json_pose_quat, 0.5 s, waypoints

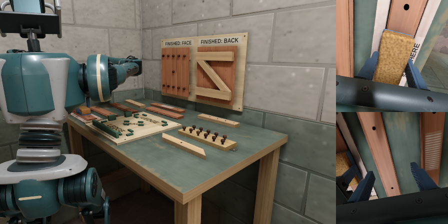R 574 -172 113, 0 1 -100, 50 -87 -1, 72. L 500 -50 42, 1 0 -100, -50 87 0, 51. Base. Camera -855 -307 361, 95 -18 -26, -19 -98 -1
{"right": {"position": [0.574, -0.172, 0.113], "rotation": [0.003, -0.966, -0.259, 0.000], "gripper": 0.072}, "left": {"position": [0.500, -0.050, 0.042], "rotation": [0.004, -0.259, 0.966, 0.001], "gripper": 0.051}, "base": [0.000, 0.000, 0.000]}

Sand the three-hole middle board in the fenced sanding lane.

{"right": {"position": [0.575, -0.172, 0.112], "rotation": [0.004, -0.966, -0.259, 0.001]}, "left": {"position": [0.481, -0.059, 0.033], "rotation": [0.002, -0.260, 0.966, 0.002], "gripper": 0.041}, "base": [0.000, 0.000, 0.001]}
